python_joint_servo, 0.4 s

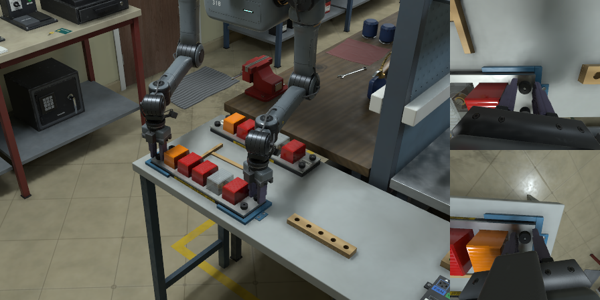R joints -4 1 -18 94 -11 -90 21, 385 -118 40, 0 0 -100, 15 -99 0, 32. L joints -11 -1 7 101 10 -89 -33, 361 302 40, 0 1 -100, 28 96 1, 33. Torso joints 638. Base. Camera 1496 1072 1154, -65 -51 -56, -62 79 -1
right.servo_j([-0.065, 0.025, -0.318, 1.641, -0.197, -1.570, 0.362])
right.gripper.move(0.032)
left.servo_j([-0.197, -0.019, 0.121, 1.762, 0.170, -1.559, -0.574])
left.gripper.move(0.033)
torso.move(0.638)
base.move(0.000, 0.000, 0.000)

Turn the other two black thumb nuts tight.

right.servo_j([-0.038, 0.013, -0.240, 1.609, -0.594, -1.568, -0.169])
left.servo_j([-0.165, 0.004, 0.018, 1.730, 0.622, -1.560, -0.040])
